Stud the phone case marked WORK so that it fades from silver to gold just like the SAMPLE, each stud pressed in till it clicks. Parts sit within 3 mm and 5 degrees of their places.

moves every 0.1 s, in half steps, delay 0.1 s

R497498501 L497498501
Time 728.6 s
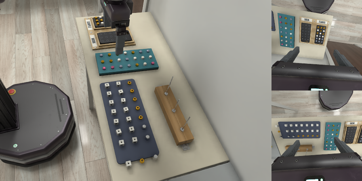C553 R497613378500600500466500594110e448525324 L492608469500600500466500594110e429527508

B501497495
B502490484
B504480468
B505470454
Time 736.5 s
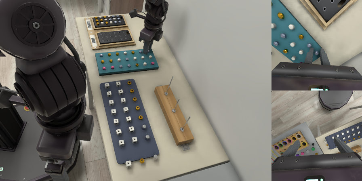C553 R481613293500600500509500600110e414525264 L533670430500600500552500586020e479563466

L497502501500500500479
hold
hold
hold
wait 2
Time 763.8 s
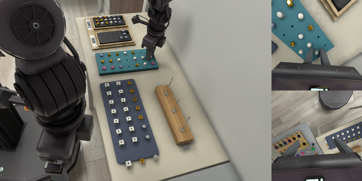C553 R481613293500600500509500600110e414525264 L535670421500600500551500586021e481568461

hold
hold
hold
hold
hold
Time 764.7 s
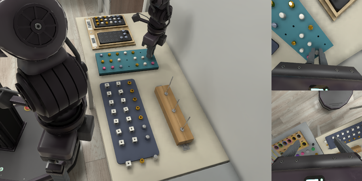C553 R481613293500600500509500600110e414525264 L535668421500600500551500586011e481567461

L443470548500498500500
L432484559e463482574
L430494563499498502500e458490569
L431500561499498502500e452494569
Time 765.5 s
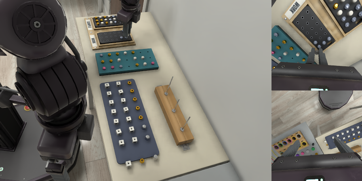C553 R481613293500600500509500600110e414525264 L508662445500600500549500587011e462561491

L465500529
L484500513
hold
L500500500
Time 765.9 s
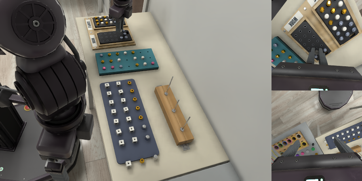C553 R481613293500600500509500600110e414525265 L502663450500600499548500588011e454562498

hold
L498508499
L499524502
L499530502
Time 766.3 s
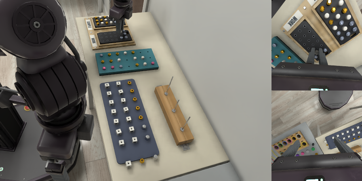C553 R481613293500600500509500600110e414525265 L502664450500600500548500588011e454562498

L500520500
L500510500
L497506501
L497508501
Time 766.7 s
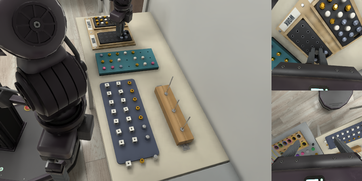C553 R481613293500600500509500600110e414525265 L502668450500600500548500588011e455564497

hold
hold
L497502501
L496496500
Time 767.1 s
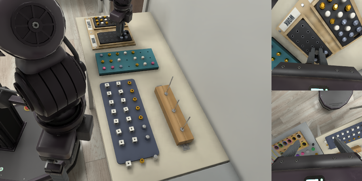C553 R481613293500600500509500600110e414525265 L502668450501600500548500588011e456564497

L496494500
hold
L496500500
L497504501
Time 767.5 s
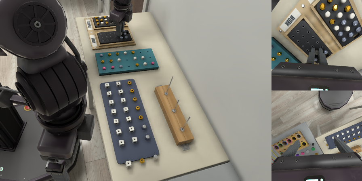C553 R481613293500600500509500600110e414525265 L502667450500600500548500588011e455564497

L499508502
L500508500
L498504499
hold
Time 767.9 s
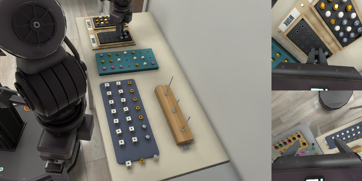C553 R481613293500600500509500600110e414525265 L502669450500600500548500588011e455565497

hold
L497502501499500502510
hold
hold
hold
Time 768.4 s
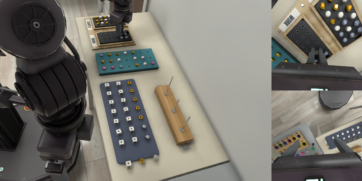C553 R481613293500600500509500600110e414525265 L502669450500600499548501588011e456565497

hold
L498500499
L498492499
L498476499e501488498
L500470483e510484491
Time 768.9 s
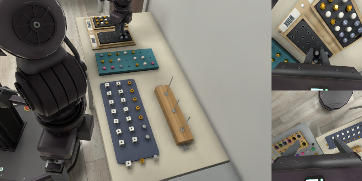C553 R481613293500600500509500600110e414525265 L502668450500600500548501588021e456565497

L500482451500502500500
L502492423
L503496409500502500500
L503496405500502500500
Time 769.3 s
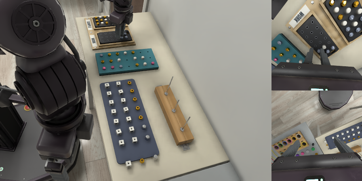C553 R481613294500600500509500600110e414525264 L502665443500600499548501588021e461563493

L502498406500504500500e556496434
Re506498502 L502498406
L503502405
L501504415500502500500
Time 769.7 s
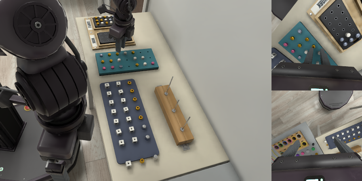C553 R481613293500600500509500600110e414524264 L504664420500600500550500586021e472563479

L502500428e531502437
L498502454500502500500
L500500483
L498500499
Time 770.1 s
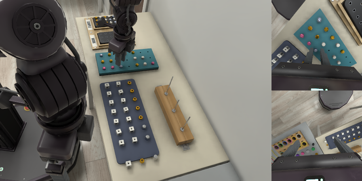C553 R481613293500600500509500600110e414525264 L504665405499600500551500586021e479564466

hold
hold
hold
L499516502
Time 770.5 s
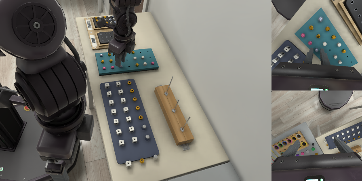C553 R481613293500600500509500600110e414525264 L504665404499600500551500586021e479564466

L499530502
L497526501
L497514501
L499506502
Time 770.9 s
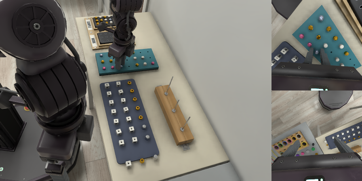C553 R481613293500600500509500600110e414525264 L504670404499600500552500586021e480567465

hold
hold
L499502502500500500479
hold
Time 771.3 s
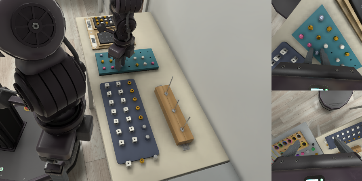C553 R481613293500600500509500600110e414525264 L504670404500600500552500586021e480567465

hold
hold
L497500503
L497484503
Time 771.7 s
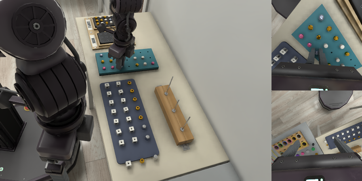C553 R481613293500600500509500600110e414525264 L504670404500600500552500586011e480567465

L497466507
L496458539
L491466574498498499500e468474565
L490478597
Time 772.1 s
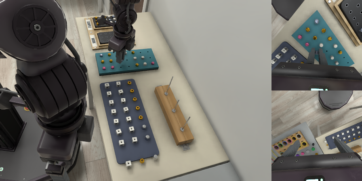C553 R481613293500600500509500600110e414525264 L504665407500600500552500586011e478564469

L491490606500498500500
L490496608
L491500606502498501500
L491502606502496501500e443498559
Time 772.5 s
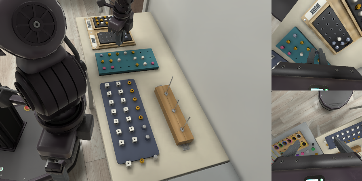C553 R481613293500600500509500600110e414525264 L502662432500600499550501587011e466562486

L490502603e444498551
L491502589500498500500e450498541
L492504570500496500500
L496502537
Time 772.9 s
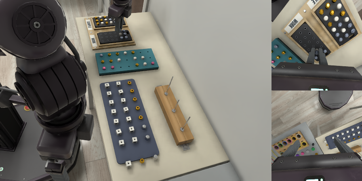C553 R481613293500600500509500600110e414525264 L500663453500600499548501588011e453562499

hold
hold
hold
hold
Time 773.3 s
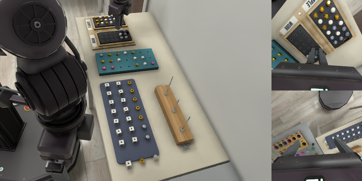C553 R481613293500600500509500600110e414525264 L500663456500600500547500588011e451562501

hold
hold
L498498499
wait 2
L498516499
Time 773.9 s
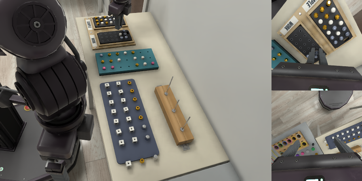C553 R481613293500600500509500600110e414525264 L500663456500600500547500588011e451562500

L498530499
L497526501
L499514502
L499508502
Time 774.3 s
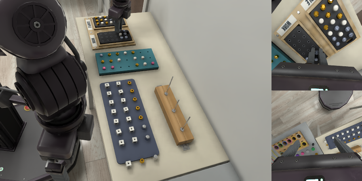C553 R481613293500600500509500600110e414525264 L500667455499600500547500588011e452564500

L498506499
hold
hold
hold
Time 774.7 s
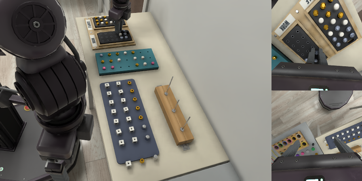C553 R481613293500600500509500600110e414525264 L500669456500600500547500588011e452564499

L497502501500500500510
hold
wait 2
L498500499
hold
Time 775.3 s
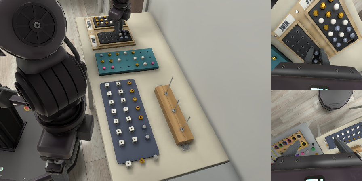C553 R481613293500600500509500600110e414525264 L500669456500600500547500588021e452564499

L498490499
L498474499
L508470486500502500500
L526482461
